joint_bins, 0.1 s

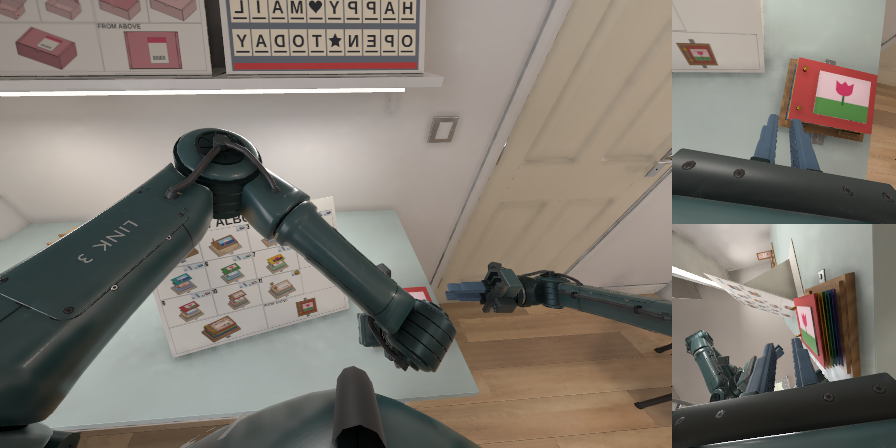R joints 70 58 -114 70 7 76 -43, 442 -247 100, 0 99 -13, 3 -13 -99, 20. L joints 99 -9 -115 110 -114 81 132, 346 -69 112, 49 7 -87, 12 -99 -1, 16. Torso joints 438. Base. Head 4 39. Camera 115 6 557, 77 5 -63, 7 -100 0

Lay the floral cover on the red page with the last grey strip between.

128 128 128 128 128 128 128 47 128 128 128 128 128 128 128 37 128 125 134 126 128 128
